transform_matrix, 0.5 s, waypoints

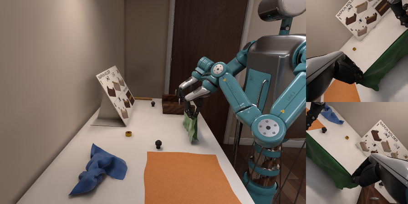R 427 -124 127, -6 0 -100, 100 6 -6, 0, tips 13 38 124, 17 50 125, 4 49 125. L 428 92 128, -6 0 -100, -100 7 6, 0, tips 14 -35 126, 21 -48 125, 4 -47 126. Base. Camera 605 895 436, 0 -95 -30, -100 -2 4
right matrix: -0.064 0.996 -0.063 0.427 0.998 0.063 -0.004 -0.124 0.000 -0.063 -0.998 0.127; gripper: 0.000; thumb: 0.013 0.038 0.124; index: 0.017 0.050 0.125; middle: 0.004 0.049 0.125
left matrix: -0.073 -0.996 -0.060 0.428 -0.997 0.073 0.002 0.092 0.002 0.060 -0.998 0.128; gripper: 0.000; thumb: 0.014 -0.035 0.126; index: 0.021 -0.048 0.125; middle: 0.004 -0.047 0.126
base: 0.000 0.000 0.000

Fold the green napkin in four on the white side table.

right matrix: -0.063 0.982 -0.177 0.503 0.998 0.064 0.001 -0.124 0.012 -0.177 -0.984 0.079; thumb: 0.017 0.055 0.118; index: 0.020 0.037 0.120; middle: 0.005 0.044 0.122
left matrix: -0.072 -0.982 -0.173 0.504 -0.997 0.073 0.000 0.092 0.013 0.173 -0.985 0.080; thumb: 0.017 -0.060 0.117; index: 0.020 -0.038 0.120; middle: 0.005 -0.041 0.122
